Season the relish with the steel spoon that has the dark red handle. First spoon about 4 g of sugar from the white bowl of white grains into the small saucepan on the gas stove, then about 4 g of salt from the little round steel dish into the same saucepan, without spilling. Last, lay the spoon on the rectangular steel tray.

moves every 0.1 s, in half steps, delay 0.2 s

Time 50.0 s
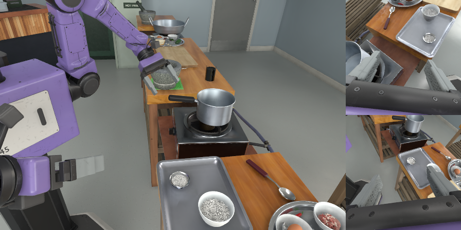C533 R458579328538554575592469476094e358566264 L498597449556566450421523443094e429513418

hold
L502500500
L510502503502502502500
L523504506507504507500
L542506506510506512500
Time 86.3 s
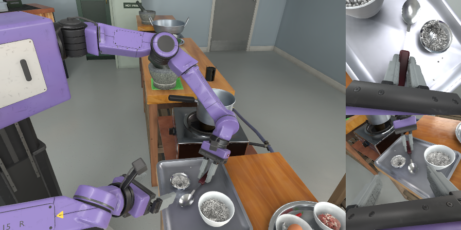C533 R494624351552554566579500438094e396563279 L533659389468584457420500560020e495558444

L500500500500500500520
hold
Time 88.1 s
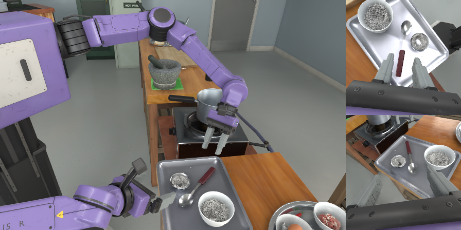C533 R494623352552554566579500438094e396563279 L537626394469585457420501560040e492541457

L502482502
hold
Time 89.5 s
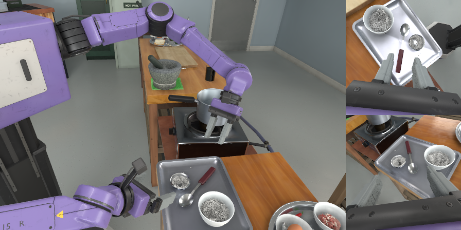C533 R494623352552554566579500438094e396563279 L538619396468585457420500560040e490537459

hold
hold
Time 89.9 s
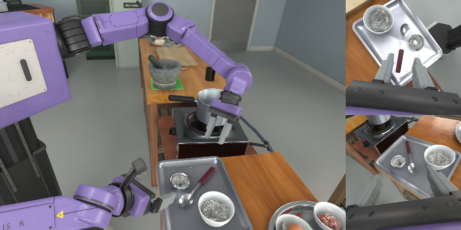C533 R494623352552554566579500438094e396563279 L538619396468585457420500560040e490537459

done
